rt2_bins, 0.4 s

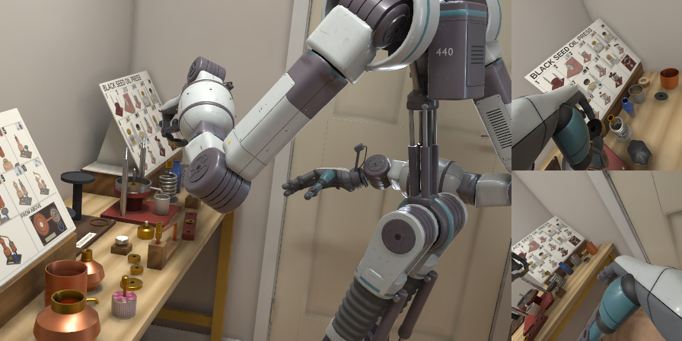R 390 -166 68, 37 83 -42, 87 -46 -16, 119, tips 21 -14 152, 30 130 154, 6 130 154. L 658 103 186, 1 -1 -100, -100 0 -1, 25, tips 24 -27 134, 25 -88 135, 9 -56 78. Base. Camera -663 1419 634, 59 -76 -26, -77 -63 11

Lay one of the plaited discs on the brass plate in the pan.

0 128 128 128 128 128 128 0 128 128 128 128 128 128 128 128 128 137 198 144 128 128 128 234 128 128 128 128 128 128 128 128 128 128 128 128
